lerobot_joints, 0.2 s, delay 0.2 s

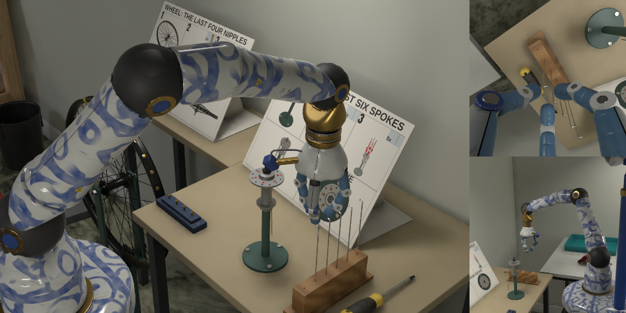R joints 59 36 49 90 -28 67 -32, 506 -208 1047, 1 0 -100, 88 47 1, 19, tips 0 -17 146, 15 9 146, -16 9 147. Torso joints 574. Base. Camera -248 -855 1778, 55 64 -53, 75 -66 -1
{"j1.pos": 58.7, "j2.pos": 35.5, "j3.pos": 48.8, "j4.pos": 90.2, "j5.pos": -28.0, "j6.pos": 66.9, "j7.pos": -32.3, "grip.pos": 13, "thumb_x.pos": 0.0, "thumb_y.pos": -17.3, "thumb_z.pos": 146.5, "index_x.pos": 14.9, "index_y.pos": 8.5, "index_z.pos": 146.2, "middle_x.pos": -15.7, "middle_y.pos": 8.9, "middle_z.pos": 147.0, "t1.pos": 573.7, "forward.pos": 0.0, "left.pos": 0.0, "turn_left.pos": 0.0}

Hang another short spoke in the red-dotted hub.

{"j1.pos": 57.9, "j2.pos": 37.7, "j3.pos": 46.7, "j4.pos": 93.0, "j5.pos": -30.5, "j6.pos": 62.1, "j7.pos": -32.0, "grip.pos": 14, "thumb_x.pos": 0.0, "thumb_y.pos": -17.4, "thumb_z.pos": 146.5, "index_x.pos": 15.0, "index_y.pos": 8.6, "index_z.pos": 146.2, "middle_x.pos": -15.8, "middle_y.pos": 8.9, "middle_z.pos": 147.0, "t1.pos": 573.7, "forward.pos": 0.2, "left.pos": -0.1, "turn_left.pos": 0.0}
